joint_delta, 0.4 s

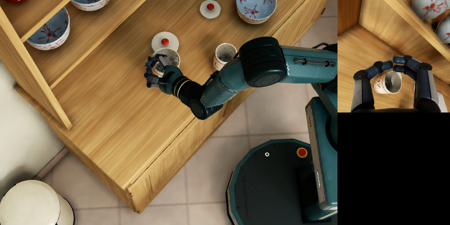R joints 67 -74 53 107 63 -58 32, 578 -238 1151, 64 -67 -36, -40 -70 59, 0, tips 0 -9 108, 10 5 109, -10 5 109. Torso joints 902. Camera 548 343 2408, -2 -33 -94, -100 5 0

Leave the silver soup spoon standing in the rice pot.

R582483606466350513710500t500514488i500486490m500489492
